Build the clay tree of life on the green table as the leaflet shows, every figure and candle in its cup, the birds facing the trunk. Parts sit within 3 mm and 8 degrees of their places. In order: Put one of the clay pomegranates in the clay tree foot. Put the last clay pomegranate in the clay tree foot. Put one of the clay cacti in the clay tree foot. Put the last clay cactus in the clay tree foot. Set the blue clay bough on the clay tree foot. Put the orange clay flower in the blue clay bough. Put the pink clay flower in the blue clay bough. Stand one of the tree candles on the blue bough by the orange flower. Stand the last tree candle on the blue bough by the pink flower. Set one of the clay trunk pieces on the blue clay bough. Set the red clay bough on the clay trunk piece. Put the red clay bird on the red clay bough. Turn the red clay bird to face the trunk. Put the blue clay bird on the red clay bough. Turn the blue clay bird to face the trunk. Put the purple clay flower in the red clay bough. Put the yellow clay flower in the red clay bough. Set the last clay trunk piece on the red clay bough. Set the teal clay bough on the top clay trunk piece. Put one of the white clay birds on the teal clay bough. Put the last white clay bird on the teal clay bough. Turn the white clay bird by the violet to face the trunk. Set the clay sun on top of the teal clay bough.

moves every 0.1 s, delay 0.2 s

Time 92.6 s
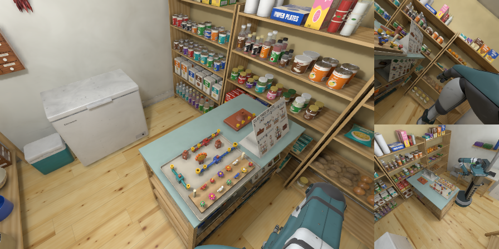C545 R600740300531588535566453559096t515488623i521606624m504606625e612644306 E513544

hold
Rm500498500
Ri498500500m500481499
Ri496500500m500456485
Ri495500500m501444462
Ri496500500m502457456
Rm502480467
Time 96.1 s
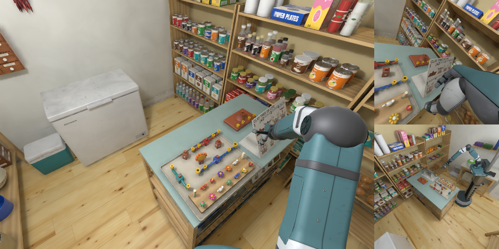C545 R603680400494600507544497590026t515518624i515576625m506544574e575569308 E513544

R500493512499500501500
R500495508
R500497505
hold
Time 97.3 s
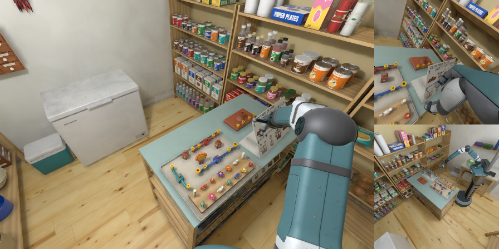C545 R603676408492600504544500590027t515518624i515576625m506544574e574572311 E513544

R500515500e500515500
R500519500e500518500
R500523500e500522501
R500526500e501524502
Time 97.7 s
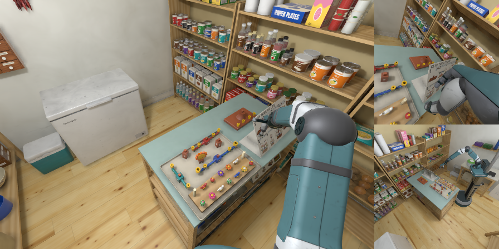C545 R603676408492600504544500590027t515518624i515576625m506544574e574572311 E513544

R500524500e500523501
R500522500e500522500
R500521500e500521500
R500521499e500521500
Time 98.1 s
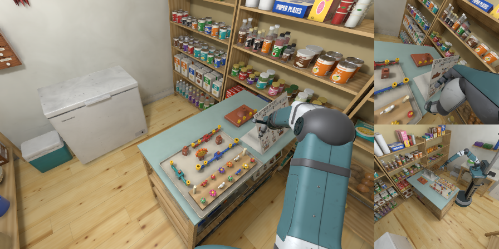C545 R603677408492600504544500590027t515518624i515576625m506544574e575573311 E513544

R500522500e500521500
R500521500e500521500
R500521500e500521500
R500520500e500521500
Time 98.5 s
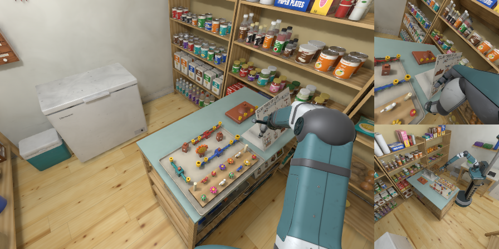C545 R603677408492600504544500590027t515518624i515576625m506544574e575573312 E513544

R500519500e500520500
R500519500e500519500
R500519500e500519500
R500519500e500520500
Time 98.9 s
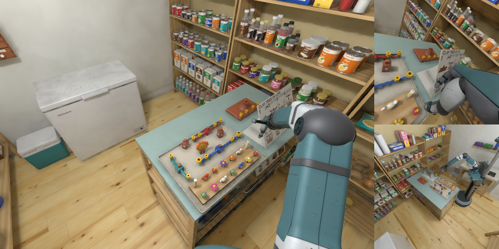C545 R603677408492600504544500590027t515518624i515576625m506544574e575573312 E513544

R500520500e500521500
R500521500e500521500
R500521500e500521500
R500520500e500521500
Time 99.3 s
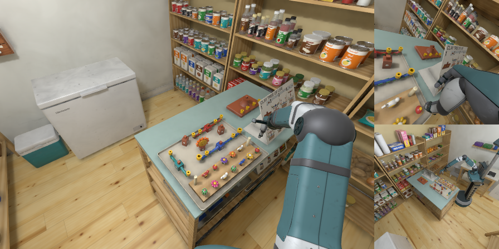C545 R603677408492600504544500590027t515518624i515576625m506544574e575573312 E513544

R500521500e500521500
R500521499e500521500
R500521500e500521500
R501520500e500521500
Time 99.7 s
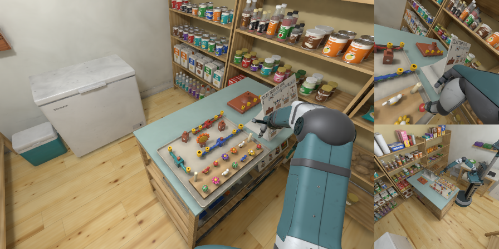C545 R603677408492600504544500590027t515518624i515576625m506544574e575573312 E513544

R500520500e500521500
R500518500e500520499
R500514500e499517498
R500508500e500511498
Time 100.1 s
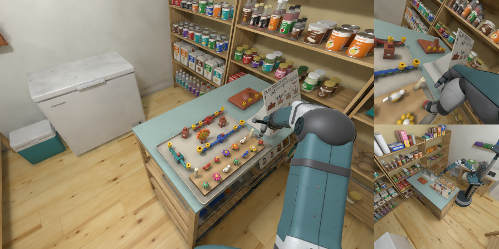C545 R603677408492600504544500590027t515518624i515576625m506544574e575573311 E513544

R500504499
R500501500
hold
hold
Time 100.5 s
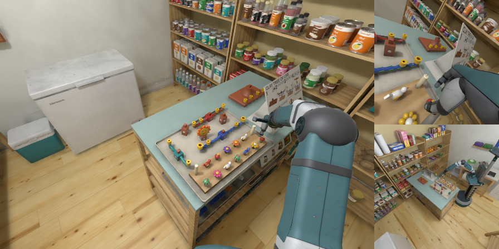C545 R603675408492600504544500590027t515518624i515576625m506544574e574572311 E513544

R505502498501503501500
R509504496502506503500
R512506495502508504500
R513507496502508504500
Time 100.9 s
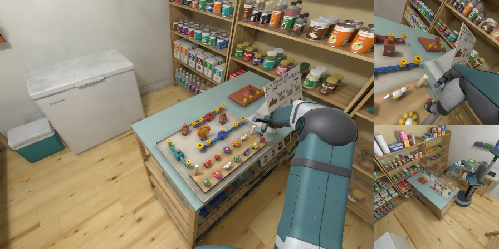C545 R603676408491600505545500589027t515518624i515576625m506544574e575572311 E513544

R510507497502507503500
R507506497502505502500
R504505498501503501500
R502505499
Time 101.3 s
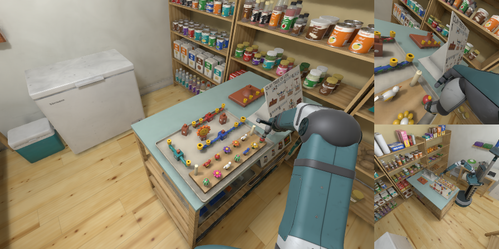C545 R608678407487599509555500584027t515518624i515576625m506544574e577573311 E513544

R501505500
R501503500
hold
R500501500
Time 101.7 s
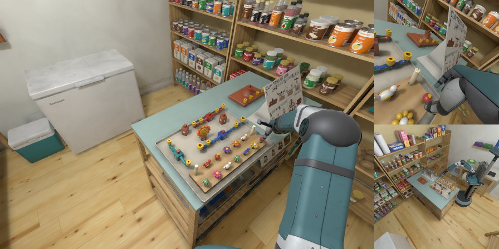C545 R609680406486598510557500582027t515518624i515576625m506544574e578574311 E513544

hold
R500500500
hold
hold
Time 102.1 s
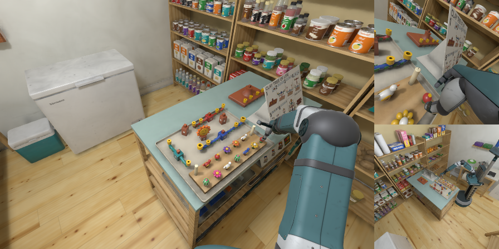C545 R609681406486598510557500582027t515518624i515576625m506544574e578574311 E513544

R499508501
R498516502
R498518502
R498515502500499500500
R498511501
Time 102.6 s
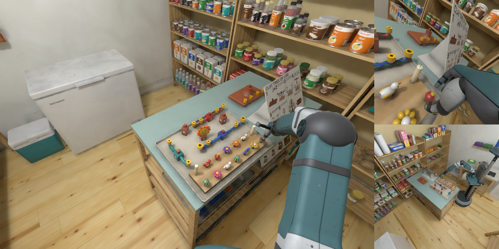C545 R608685407486598510556500583027t515518624i515576625m506544574e578576313 E513544

R499507501
hold
hold
R500500499
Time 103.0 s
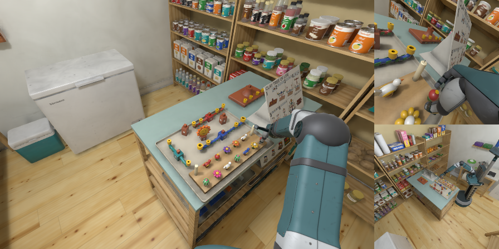C545 R608689407486599510556500583027t515518624i515576625m506544574e578579315 E513544

hold
Rt500506500i500495500
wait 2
Rt500504500i500495500
Rt500504500i500495500
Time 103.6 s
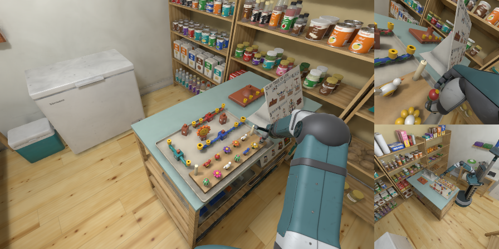C545 R608689407486599510556500583023t515520624i515574625m506544574e579579315 E513544

Ri500495500
Rt500504500i500495500
Rt500504500i500495500
Rt500501500i500499500
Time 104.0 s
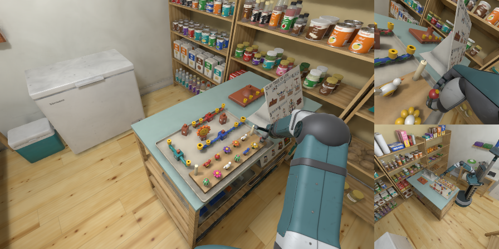C545 R608689407486599510556500583015t515526624i515568625m506544574e579579315 E513544

Rt500504499i500495499m500500499
R500500500t501507498i501493498m500500497
R500494500
R500487500t500508498i501492498m500500497
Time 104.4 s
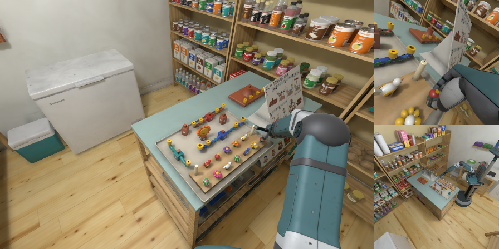C545 R608689407486599510556500583013t515527625i515566626m506544574e578579315 E513544

R501479499m500500497
R503474496500501500500m500500497
R508473488500502500500m500500497
R515473479500504500500
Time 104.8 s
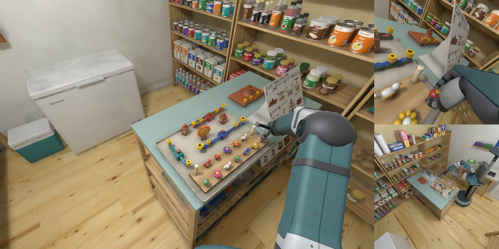C545 R608683407486599510556500583011t515528624i515565625m506544570e578576313 E513544

R521476470500505500500m500500497
R525478465499506500500
R526481465499507500500
R524483467500507500500m500501498
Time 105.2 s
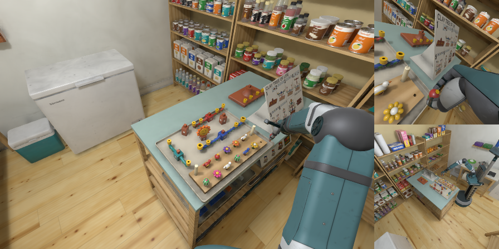C545 R615672397487598511561499579011t515528624i515565625m506544566e578567305 E513544

R520487472500505500500
R516489478499504500500
R512493485499503500500
R508496491
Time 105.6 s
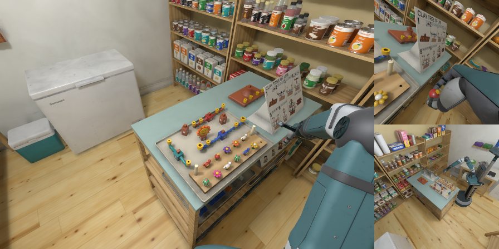C545 R624665384488598512568499574012t515528624i515565625m506545564e579560296 E513544

R504498495500501500500
hold
hold
R501500500
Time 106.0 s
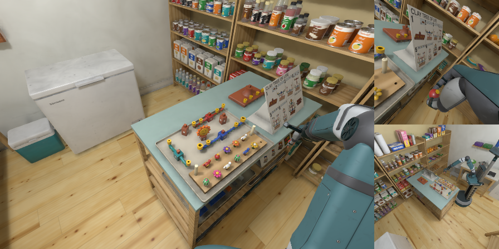C545 R626664381488598512570500572012t515528624i515565625m506545564e580558292 E513544

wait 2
B500500501
B500500505
B500500511
B499500517
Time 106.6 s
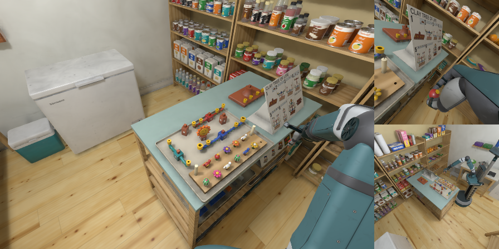C545 R627664381488598512570500572012t515528624i515565625m506545564e580558292 E513544

B499500523
R499500500 B499500529
B499500534
B499500539
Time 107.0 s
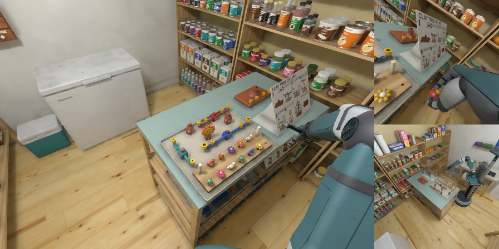C545 R627664381488598512570500572012t515528624i515565625m506545564e580558292 E513544

B498500545
B498500550
R499499500 B498500554
B498500558
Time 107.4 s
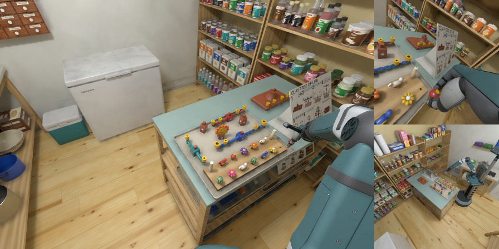C545 R626664381488598512570500572012t515528624i515565625m506545564e580558292 E513544

B498500563
B498500567
B498500571
B497500574
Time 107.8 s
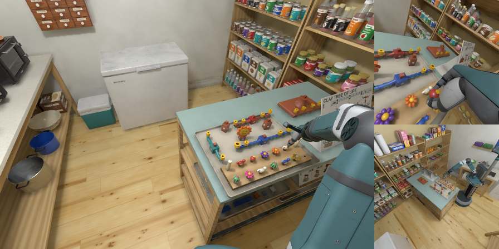C545 R626664381488598512570500572012t515528624i515565625m506545564e578558293 E513544

R499500500 B497500577
B497500580
B497500582
B497500584
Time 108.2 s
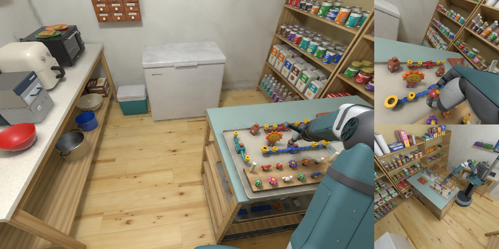C545 R626664381488598512570500572012t515528624i515565625m506545564e580558292 E513544

B497500586
B497500587
B497500588
B497500588
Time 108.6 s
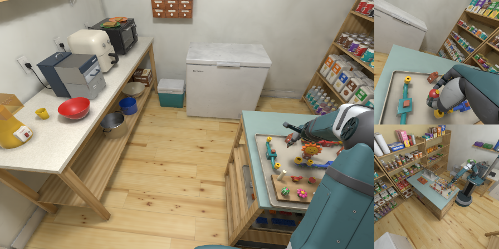C545 R626664381488598512570500572012t515528624i515565625m506545564e580558292 E513544

B497500589
B497500588
B497500588
B497500586
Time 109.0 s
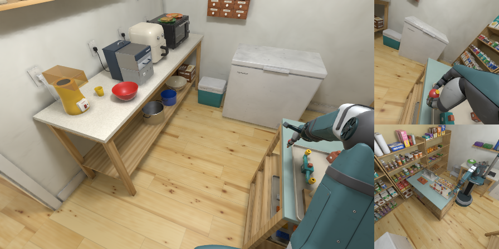C545 R626664381488598512570500572012t515528624i515565625m506545564e580558292 E513544

B497500585
B497500583
B497500581
B497500578
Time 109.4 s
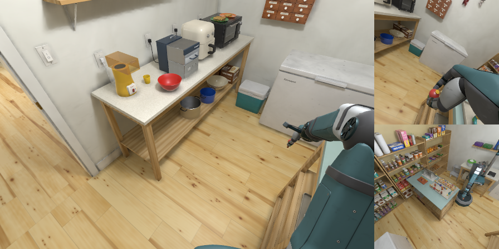C545 R626664381488598512570500572012t515528624i515565625m506545564e580558292 E513544

B497500575
B497500572
B497500568
B497500564
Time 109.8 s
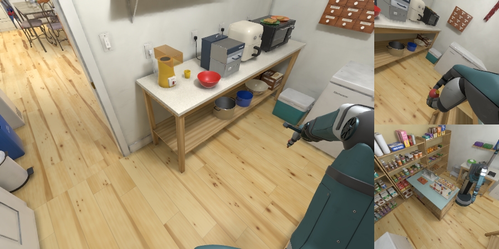C545 R626664381488598512570500572012t515528624i515565625m506545564e580558292 E513544

B498500560
B498500555
R501500500 B498500550
B498500545
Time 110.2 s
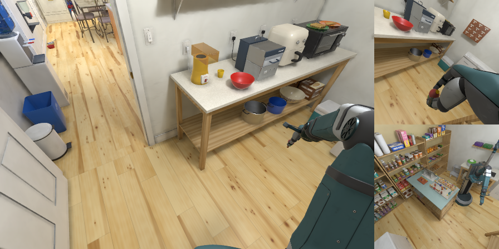C545 R626664381488598512570500572012t515528624i515565625m506545564e578558293 E513544

B499500541
B499500536
B499500530
B499500524
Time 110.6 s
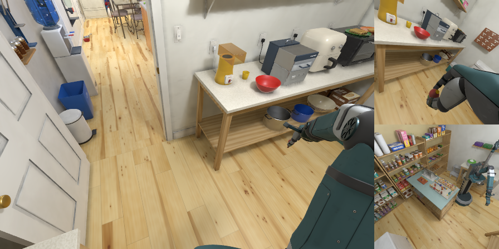C545 R626664381488598512570500572012t515528624i515565625m506545564e580558293 E513544

B499500518
R501500500 B499500512
B500500506
hold
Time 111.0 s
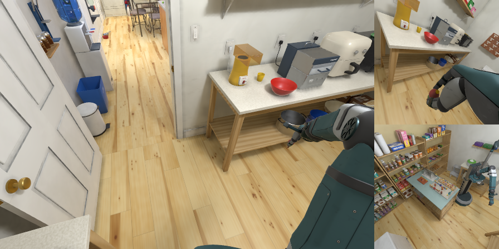C545 R626664381488598512570500572012t515528624i515565625m506545564e579558293 E513544

R500500500
hold
hold
B501500499
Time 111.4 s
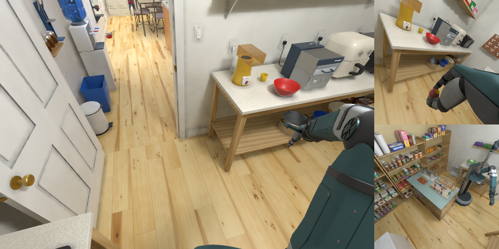C545 R627664381488598512570500572012t515528624i515565625m506545564e580558292 E513544

B505500497
B511500494
B517500490
B522500486
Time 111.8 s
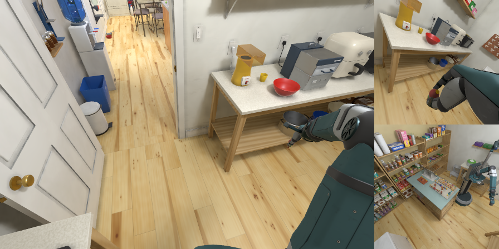C545 R627664381488598512570500572012t515528624i515565625m506545564e580558293 E513544

B528499482
B534499478
R501501501 B539499477
R501501501 B543499475
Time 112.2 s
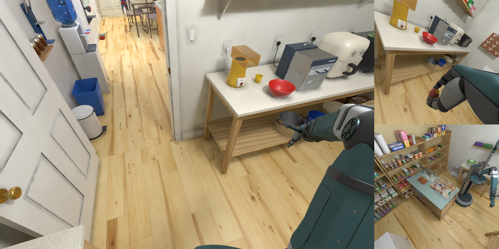C545 R627664381488598512570499572012t515528624i515565625m506545564e580558293 E513544

B548499471
B553498469
B557498466
B560498465
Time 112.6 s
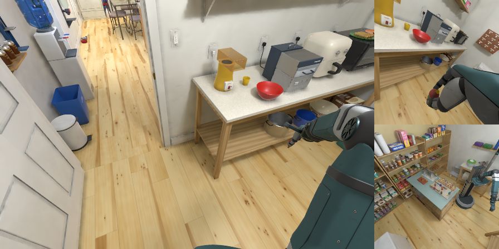C545 R627664381488598512570499572012t515528624i515565625m506545564e580558293 E513544

B564498463
B567497461
B570497459
R501500500 B572497459
